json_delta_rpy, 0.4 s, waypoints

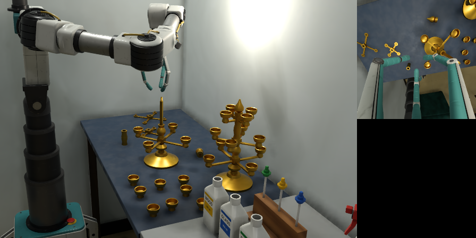R 471 -129 272, -1 0 -100, -65 -76 1, 43, tips 0 -28 199, 24 14 200, -24 14 199. Base. Camera -6 -1597 719, 34 87 -35, 93 -35 2

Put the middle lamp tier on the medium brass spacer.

{"arm": {"position": {"x": 32.9, "y": 161.0, "z": -96.2}, "rotation": {"roll": 0.3, "pitch": -0.2, "yaw": -6.2}, "thumb": {"thumb_x": 0.0, "thumb_y": 0.3, "thumb_z": 0.2}, "index": {"index_x": 0.0, "index_y": 0.2, "index_z": -0.1}, "middle": {"middle_x": -0.2, "middle_y": 0.2, "middle_z": 0.0}}, "base": {"forward": 0.1, "left": -0.2, "turn_left": 0.0}}
